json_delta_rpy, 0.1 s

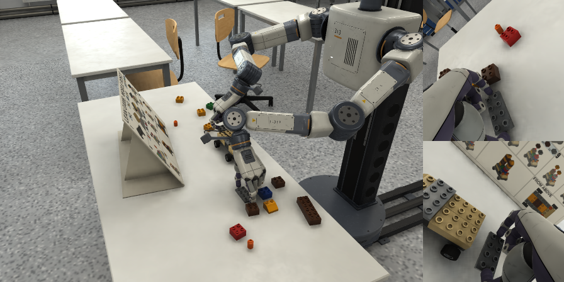R 585 -72 803, 0 0 -100, 100 -1 0, 35, tips 15 12 112, 15 81 110, 6 43 70, -10 41 62, -22 40 56. L 675 261 771, 0 -1 -100, 2 -100 1, 44, tips 15 -6 120, 15 -87 121, 6 -44 74, -10 -40 66, -21 -39 59. Base. Camera 1066 959 1455, -32 -78 -53, -92 39 -2

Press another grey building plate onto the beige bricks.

{"right": {"position": {"x": 3.8, "y": 19.1, "z": 14.8}, "grip": 0.21, "thumb": {"thumb_x": -0.2, "thumb_y": 1.4, "thumb_z": 0.1}, "index": {"index_x": -0.2, "index_y": -0.9, "index_z": 0.1}, "little": {"little_x": 0.0, "little_y": 0.5, "little_z": -1.0}}}
